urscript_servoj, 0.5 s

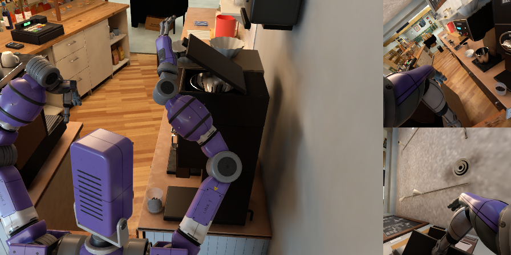R joints 154 31 -79 79 12 -53 22, 572 -163 825, 85 -50 17, 20 59 78, 96, tips 17 -12 123, 21 106 124, 4 106 125, -13 107 122. L joints 164 35 -82 70 96 -110 37, 447 193 587, 0 0 -100, -100 0 0, 96, tips 15 12 123, 21 -106 124, 4 -106 125, -13 -107 122. Torso joints 467. Camera -512 -245 1201, 83 2 -56, 5 -100 4
servoj([2.6866, 0.5381, -1.3868, 1.3809, 0.2165, -0.9209, 0.3765]) # right
rq_move(0) # right
set_thumb([0.017, -0.012, 0.123]) # right
set_index([0.021, 0.106, 0.124]) # right
set_middle([0.004, 0.106, 0.125]) # right
set_ring([-0.013, 0.107, 0.122]) # right
servoj([2.8539, 0.6100, -1.4294, 1.2220, 1.6809, -1.9158, 0.6484]) # left
rq_move(0) # left
set_thumb([0.015, 0.012, 0.123]) # left
set_index([0.021, -0.106, 0.124]) # left
set_middle([0.004, -0.106, 0.125]) # left
set_ring([-0.013, -0.107, 0.122]) # left
set_torso([0.467])

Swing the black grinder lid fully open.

servoj([2.6683, 0.7012, -1.2516, 1.3102, 0.2039, -0.6653, 0.3227]) # right
set_thumb([0.012, -0.012, 0.123]) # right
servoj([2.8531, 0.6094, -1.4296, 1.2234, 1.6811, -1.9154, 0.6503]) # left
